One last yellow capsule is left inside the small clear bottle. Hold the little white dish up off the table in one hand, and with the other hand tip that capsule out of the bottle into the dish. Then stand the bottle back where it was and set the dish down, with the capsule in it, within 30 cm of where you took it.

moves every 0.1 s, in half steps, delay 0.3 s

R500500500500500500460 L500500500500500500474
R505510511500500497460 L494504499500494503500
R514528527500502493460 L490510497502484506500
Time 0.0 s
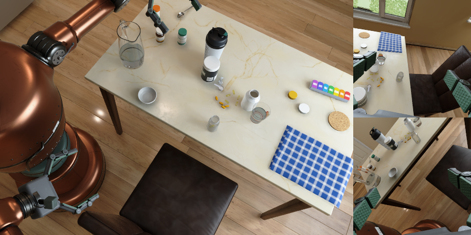C565 R444724309561555557544536418138e369757231 L516681422562544435429496429138e451730496

R529556553499504488460 L482524496502468513500
R545584579497506482460 L473538493504452519500
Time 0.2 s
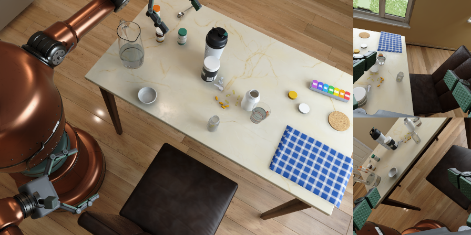C565 R444724309561555557544536418137e369757231 L516681422562544435429496429135e451730496

R561604597496506478460 L463554490505442524500
R569614605497506475500 L457566489504436526500
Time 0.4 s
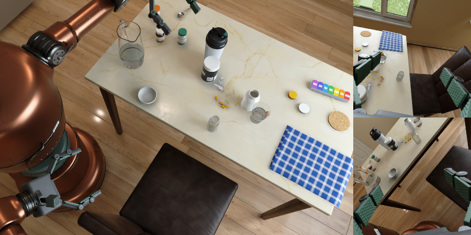C565 R445727311562554556544535417124e370758232 L516682422564545438432495427120e451730496

R578616607497506475500e507606581 L455576489504436526500
R584616605497508472500e504606591 L452586488504436526500
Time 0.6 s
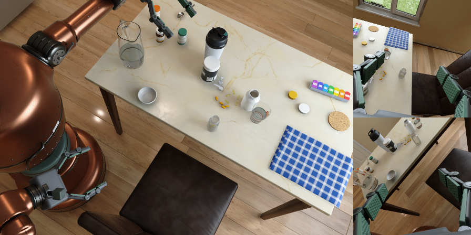C565 R449733317565552555545532416106e370763234 L514685421569549447442492419112e450728497

R590614603497508472500e503602596 L449596488504438526500
R597612600497508472500e503594599 L446606487504440526500
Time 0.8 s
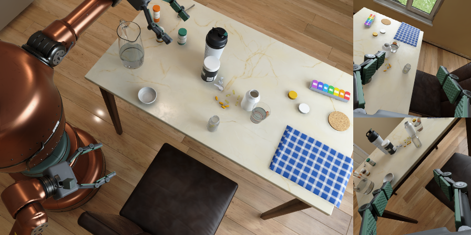C565 R454742325569548553545529415088e371769239 L510690420573554459458490410112e448724498

R605610597496508474500 L446614487504442526500
R610606593497508475500 L443622487506442525500
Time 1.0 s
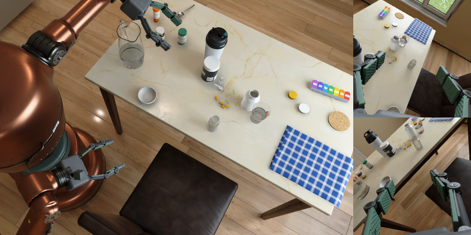C565 R461751333573544552545525414080e372777245 L507697419575560473474489404112e448719498

R617602590497508475500 L443630487505444524500
R624598585497506475500 L442638485505446524500
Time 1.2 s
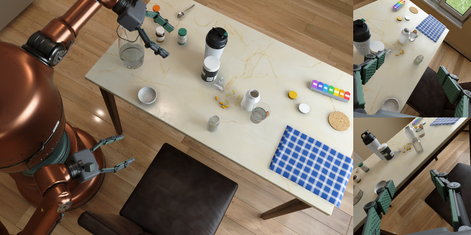C565 R468759340577539550545521413080e372785253 L503705418575565485491488401112e448714498

R633592581497506475500 L441646484504450522500
R640586576496506474500 L442654485502452520500
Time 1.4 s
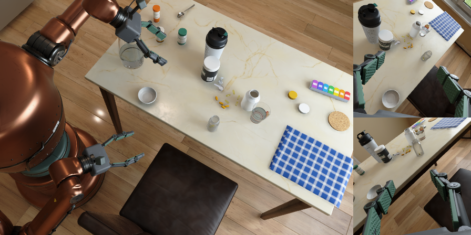C565 R477767347581534548545517412080e373791260 L499714417571570497507490401112e448708497

R648576571497508475500 L442662485502456520500
R655564563497508475500e566502608 L443666487501460519500
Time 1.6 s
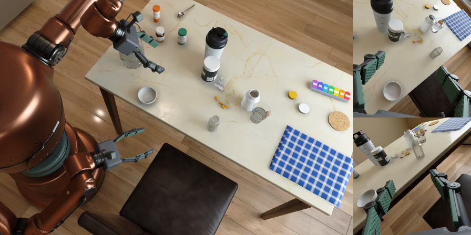C565 R486774354584529546544514411080e374795268 L495725415567574508521492403112e449700495

R662548556495508476500e574494622 L447670489500466517500e541394386
R667536549496506478500e582480626 L451670491501470514500e552414368
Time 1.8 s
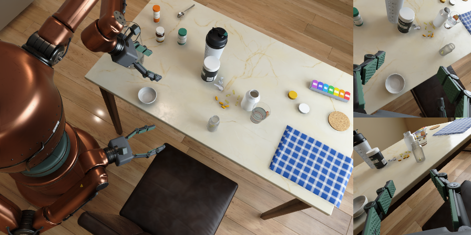C565 R497781360586524545544510411080e377797275 L490737414562577517534494406112e450691491

R654520539496506481500e584466612 L458656493499476513500
R633508527498506484500e581454584 L469630495497484510500
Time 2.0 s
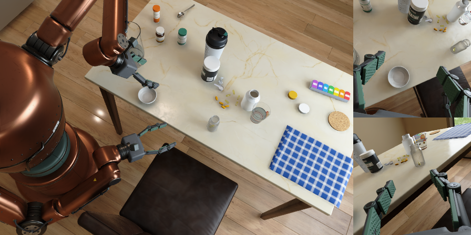C565 R509785365588519543543507410080e382798283 L486750413556579525544497410112e452681484

R594500513499506488500e562458551 L478588496
R554496506e537472527 L486548498498496504500
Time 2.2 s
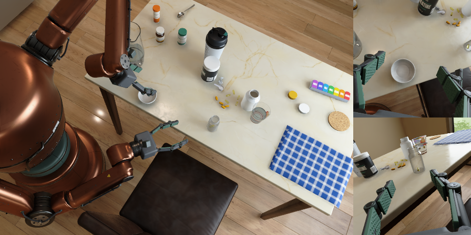C565 R521788369590514542542503409080e388797292 L483763412551581530551499414112e455673474

Re517486513
hold
